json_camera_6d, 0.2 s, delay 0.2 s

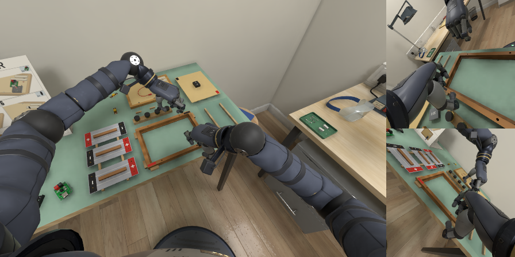R 16 71 543, -9 55 83, -70 -63 34, 25, tips 16 19 106, 17 75 108, 6 44 75, -10 40 66, -21 39 59. L -83 -64 648, 12 64 76, -96 -14 26, 26, tips 17 -19 106, 16 -75 107, 6 -43 74, -10 -40 66, -21 -39 60. Base. Camera 539, 0 -62 -79
{"right": {"position": [0.016, 0.071, 0.543], "rotation": [-0.710, 0.552, -0.437, -0.698, -0.630, 0.340], "gripper": 0.025, "thumb": [0.016, 0.019, 0.106], "index": [0.017, 0.075, 0.108], "middle": [0.006, 0.044, 0.075], "ring": [-0.010, 0.040, 0.066], "little": [-0.021, 0.039, 0.059]}, "left": {"position": [-0.083, -0.064, 0.648], "rotation": [-0.271, 0.754, -0.598, -0.955, -0.135, 0.262], "gripper": 0.026, "thumb": [0.017, -0.019, 0.106], "index": [0.016, -0.075, 0.107], "middle": [0.006, -0.043, 0.074], "ring": [-0.010, -0.040, 0.066], "little": [-0.021, -0.039, 0.060]}, "base": [0.000, 0.000, 0.000]}

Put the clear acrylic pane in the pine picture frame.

{"right": {"position": [0.014, 0.071, 0.543], "rotation": [-0.710, 0.553, -0.436, -0.699, -0.629, 0.341], "gripper": 0.026, "thumb": [0.016, 0.018, 0.106], "index": [0.016, 0.075, 0.108], "middle": [0.006, 0.044, 0.075], "ring": [-0.010, 0.040, 0.067], "little": [-0.021, 0.039, 0.059]}, "left": {"position": [-0.086, -0.063, 0.648], "rotation": [-0.270, 0.755, -0.597, -0.956, -0.134, 0.263], "gripper": 0.026, "thumb": [0.016, -0.019, 0.106], "index": [0.016, -0.075, 0.107], "middle": [0.006, -0.043, 0.074], "ring": [-0.010, -0.040, 0.067], "little": [-0.022, -0.039, 0.059]}, "base": [0.028, -0.001, -0.067]}
